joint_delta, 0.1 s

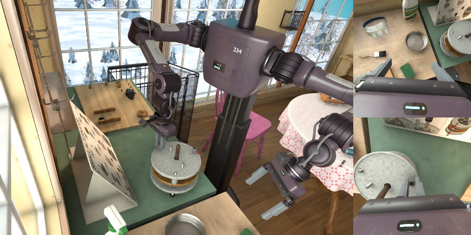R joints 99 16 -112 93 -70 8 -8, 466 -34 156, -1 0 -100, -8 -100 0, 16. L joints 123 93 -122 106 -60 13 67, 492 394 259, 44 -36 -83, -64 -77 0, 110. Torso joints 858. Base. Camera 1032 480 836, -64 -51 -57, -67 73 11

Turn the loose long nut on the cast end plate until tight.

R499501500500501495786484 L498499498499503500500500 T502 B500500500
